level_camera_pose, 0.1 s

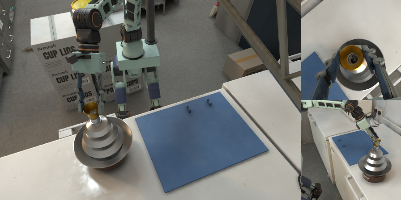R -216 535 442, -6 83 -56, -99 0 11, 55. Base. Camera 870, -2 75 66, 100 2 0
R446634360494583444401500511055 B500500500

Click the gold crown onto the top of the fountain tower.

R446636360494583444401500511042
